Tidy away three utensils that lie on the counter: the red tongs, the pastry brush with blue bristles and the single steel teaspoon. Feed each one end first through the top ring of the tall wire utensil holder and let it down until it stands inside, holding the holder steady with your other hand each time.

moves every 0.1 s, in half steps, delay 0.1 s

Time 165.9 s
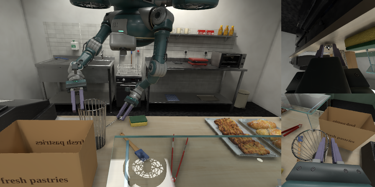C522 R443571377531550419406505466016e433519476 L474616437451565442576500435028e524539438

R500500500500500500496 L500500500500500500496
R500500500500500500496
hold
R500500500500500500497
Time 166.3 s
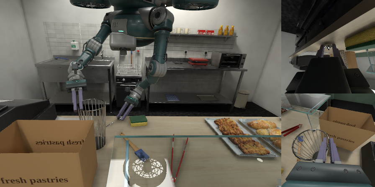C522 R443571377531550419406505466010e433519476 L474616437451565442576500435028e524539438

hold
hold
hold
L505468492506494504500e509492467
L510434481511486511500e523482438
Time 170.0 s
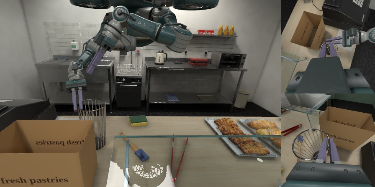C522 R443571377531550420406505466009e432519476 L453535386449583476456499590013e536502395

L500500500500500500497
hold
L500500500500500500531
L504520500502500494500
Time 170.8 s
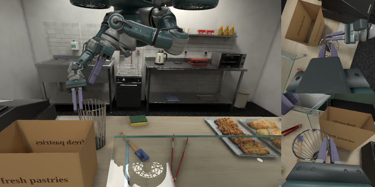C522 R443571377531550420406505466009e432519476 L454546387459589480456501590020e533504396

L504590498508498477500
L500584498506500480500
L494578496505500486500
L493570493
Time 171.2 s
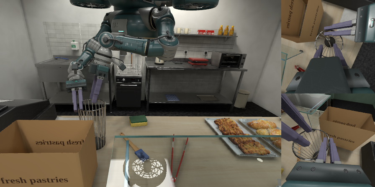C522 R443571377531550419406505466009e432519476 L454565386474595484456503590036e526510398

L493564493500500498500
L491558493
L491550493
L491544493
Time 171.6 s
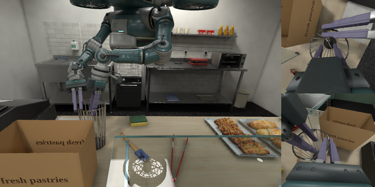C522 R443571377531550419406505466009e432519476 L452577385476596485456503590036e521514401

L493540493
L492538495
L492534495
L494524496
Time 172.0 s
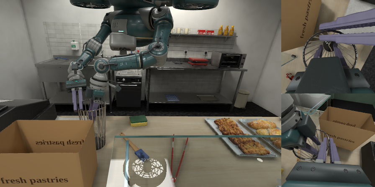C522 R443571377531550419406505466009e432519476 L450587384476596485456503590036e518517404

L496510498
hold
hold
hold
L500502500500498500500
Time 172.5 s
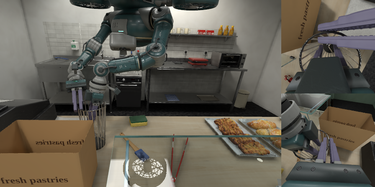C522 R443571377531550419406505466009e432519476 L450590383476596485456503590036e516518405

L498506500500496500500
L496510500498494502500
L496510500498494502500
L498512500
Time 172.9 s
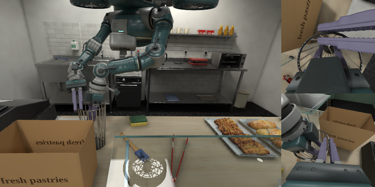C522 R443571377531550419406505466009e432519476 L449591383476596484454504589036e516519406

L498510500500498500500
L498510500
L498510498
L498510498
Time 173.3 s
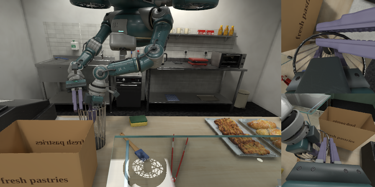C522 R443571377531550420406505466009e432519476 L449593383476596483452504588036e515520407

L498510498
L498512498
L498510498
L498508500
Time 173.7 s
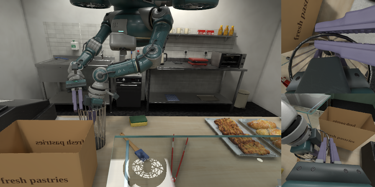C522 R443571377531550419406505466009e432519476 L448595382476596483452504588036e513520408

L500500500
hold
hold
hold
hold
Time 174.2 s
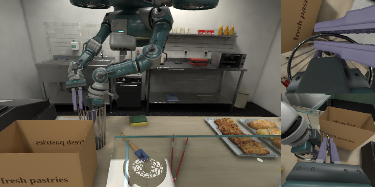C522 R443571377531550419406505466009e432519476 L448596382476596483452504588036e513520408

hold
L500500500500500500497
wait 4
L500500500500500500497
hold
L498502500
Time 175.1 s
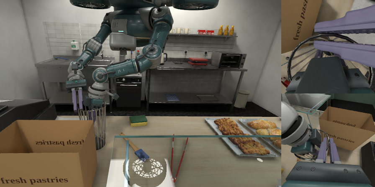C522 R443571377531550419406505466009e432519476 L448596382476596483452504588031e513520408

L496502498
L496502498
hold
hold
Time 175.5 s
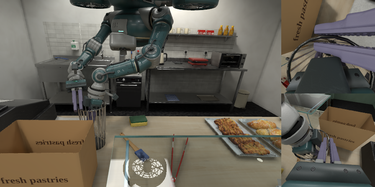C522 R443571377531550419406505466009e432519476 L448596382476596483452504588031e512520408

L500500500498500500497
hold
L500500500500500500500
hold
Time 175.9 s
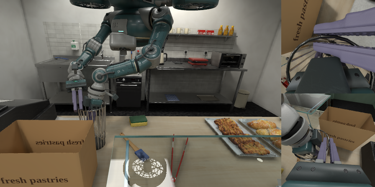C522 R443571377531550419406505466009e432519476 L448596382476595482452504588031e512520408

hold
L500500500500500500497
hold
L500500500500500500497
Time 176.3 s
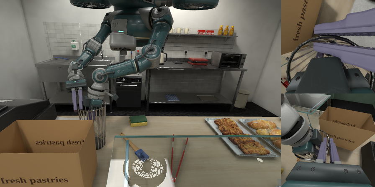C522 R443571377531550419406505466009e432519476 L448596382476596483452504588025e512520408

hold
L500500500500500500497
hold
L500502500500500500497
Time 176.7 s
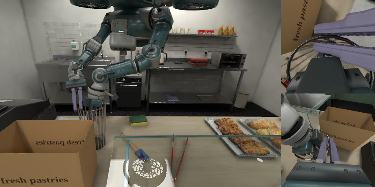C522 R442571377531550419406505466009e432519476 L448596382476595483452504588019e512520408

hold
L500502500500500500497
hold
L500500500500500500497
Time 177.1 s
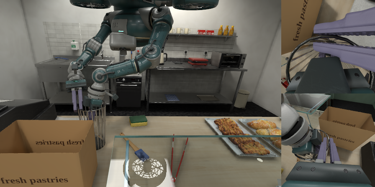C522 R442571377531550419406505467009e432519476 L448596382476595483452504588014e512520408

hold
L500502500500500500497
hold
hold
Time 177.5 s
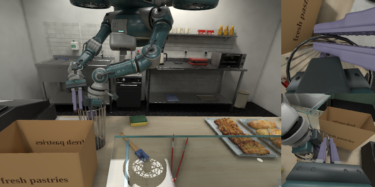C522 R442571377531550419406505467009e432519476 L448596382476595483452504588008e512520408

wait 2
L500490500498500502500
L500478500496500504500
L500470502495500508497
L500470502493500509500
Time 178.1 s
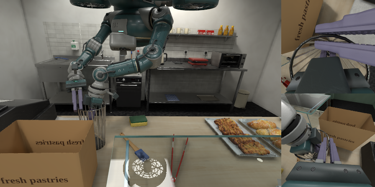C522 R442571377531550419406505466009e432519476 L448594382475595481452504587007e514520407

L504470502493500509500
L504468502491502511500
L506464502491500513500
L508460505491500513500
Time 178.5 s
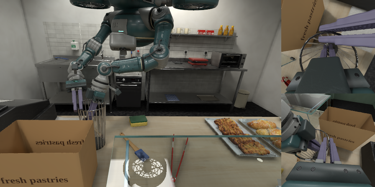C522 R443571377531550419406505466009e432519476 L448587382467592476452505587006e521520406

L510454505489500515500
L509446507489500517500
L509438507489500515500
L508430505491500513500
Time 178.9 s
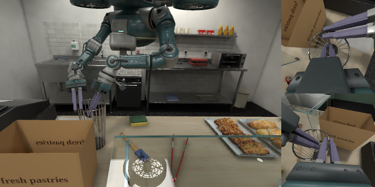C522 R443571377531550420406505466009e432519476 L450577384457585469451507587006e531519405

L502424500493500507500
L494424496
L491422493
L491418493500500502500e486466477
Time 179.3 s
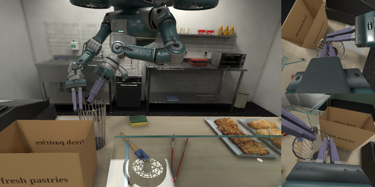C522 R442571377531550420406505466009e432519476 L451563384452581465450508586006e535515402

L492420495
L492420495
L496434498
L498450500
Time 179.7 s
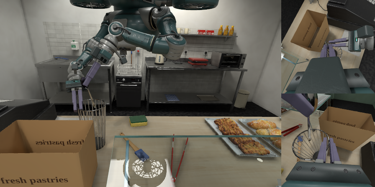C522 R442571377531550419406505466009e432519476 L449544383451580465450508586006e532508398

L498472500
hold
hold
hold
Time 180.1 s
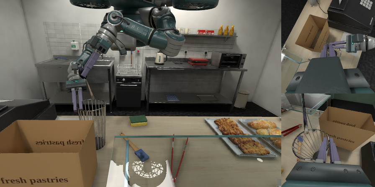C522 R442571377531550420406505466009e432519476 L448537382452580465450508586006e530506396

L502526502500500498500
L504554506502500498500
L503574508502500496500
L505582508502500496500
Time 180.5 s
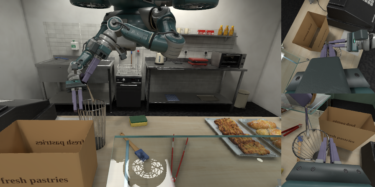C522 R442571377531550420406505466009e432519476 L449544383452581466450507586006e531508397

L505584508
L507580509502500498500
L507576509502500496500
L506574506502500496500
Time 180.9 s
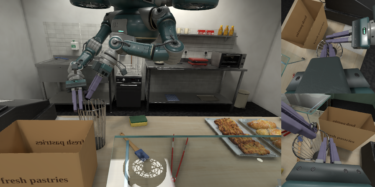C522 R442571377531550420406505466009e432519476 L450561385454583467450507587006e533514401

L500570502504500494500
L498566498505500492500
L496556498505500492500
L494548496507500491500
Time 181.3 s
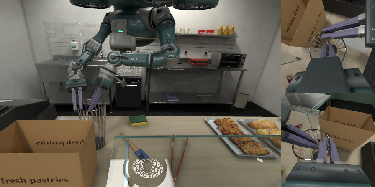C522 R442571377531550419406505466009e432519476 L450576385458586469451507587006e531519404

L493540491507500491500
L493536491507500491500
L496534494507500491500
L498528494507500491500
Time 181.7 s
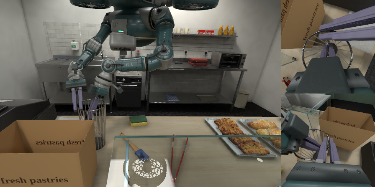C522 R442571377531550419406505466009e432519476 L448584384463589473451506587006e525520406

L498526496507500491500
L498524496507500493500
L498522498504500494500
L500520498504500494500
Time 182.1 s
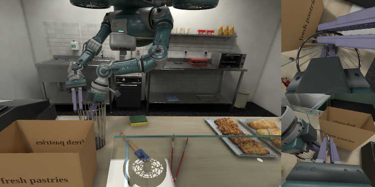C522 R442571377531550419406505466009e432519476 L448591382470593478452505587006e519521407

L500524498504500494500
L498526496502498494500
L498524494
hold
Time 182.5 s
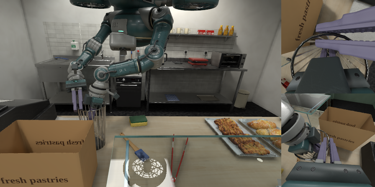C522 R442571377531550419406505466009e433519476 L447594382473595482452503588006e515521408

hold
L502500500498500500525
hold
L500502500
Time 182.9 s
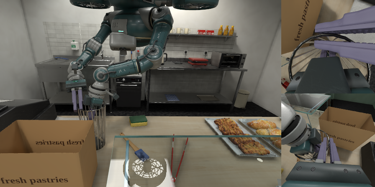C522 R442571377531550419406505466009e432519476 L447595382474595482452504588006e514521408

L500502500
hold
hold
hold
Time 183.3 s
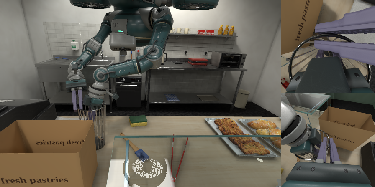C522 R442571377531550419406505466009e432519476 L447595382474595482452504588029e514521408

hold
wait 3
L507466507e519488483
L515428511e536478471
L521410512
